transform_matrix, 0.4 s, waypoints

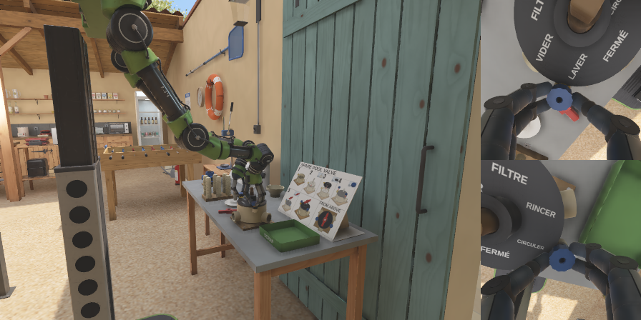R 575 -86 929, 5 -9 -100, 43 -90 10, 21, tips 0 -20 144, 12 19 146, -12 18 146. L 574 75 930, 9 5 -100, -92 -38 -10, 21, tips 0 20 145, 12 -19 146, -12 -18 146. Base. Camera 50 -1155 1329, 39 91 -17, 92 -39 -1
right matrix: 0.900 0.432 0.047 0.575 0.435 -0.896 -0.088 -0.086 0.004 0.099 -0.995 0.929; gripper: 0.021; thumb: 0.000 -0.020 0.144; index: 0.012 0.019 0.146; middle: -0.012 0.018 0.146
left matrix: 0.385 -0.919 0.088 0.574 -0.923 -0.383 0.045 0.075 -0.008 -0.098 -0.995 0.930; gripper: 0.021; thumb: 0.000 0.020 0.145; index: 0.012 -0.019 0.146; middle: -0.012 -0.018 0.146
base: 0.000 0.000 0.000

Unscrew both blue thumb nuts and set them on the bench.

right matrix: -0.008 0.997 0.083 0.574 1.000 0.008 0.001 -0.087 0.001 0.083 -0.997 0.930; gripper: 0.006; thumb: 0.000 0.000 0.137; index: 0.012 0.005 0.141; middle: -0.012 0.004 0.141
left matrix: 0.999 -0.041 0.000 0.577 -0.041 -0.995 0.093 0.074 -0.004 -0.093 -0.996 0.930; gripper: 0.006; thumb: 0.000 -0.002 0.135; index: 0.012 -0.004 0.140; middle: -0.012 -0.003 0.140
